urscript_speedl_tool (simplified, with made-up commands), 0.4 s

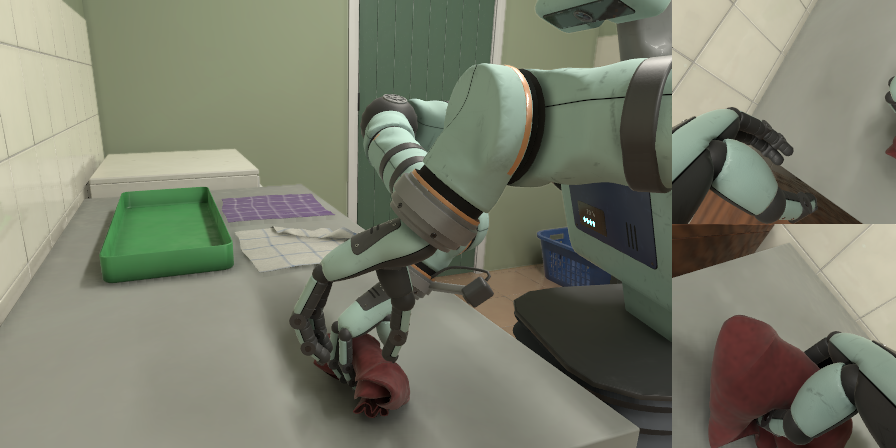R 29 323 485, -2 100 -1, -96 -2 -28, 12, tips 13 21 104, 17 46 105, 4 46 104. L 16 204 354, -1 100 0, 99 1 -10, 40, tips 13 -13 104, 18 -65 105, 3 -66 105. Base. Camera 346, 0 28 96, 100 0 0

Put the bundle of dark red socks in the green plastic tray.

right: speedl(in_tool([-0.047, 0.019, -0.133, 0.00, 0.00, 0.00]), a=5)
right: rq_move(255)
right: set_thumb([-0.002, -0.014, 0.005])
right: set_index([-0.001, 0.003, 0.002])
right: set_middle([-0.001, -0.001, 0.004])
left: speedl(in_tool([0.000, 0.001, -0.001, 0.00, 0.00, 0.00]), a=5)
left: rq_move(129)
left: set_thumb([0.000, 0.000, 0.000])
left: set_index([0.000, 0.000, 0.000])
left: set_middle([0.000, 0.000, 0.000])
set_base([0.000, 0.000, 0.000])
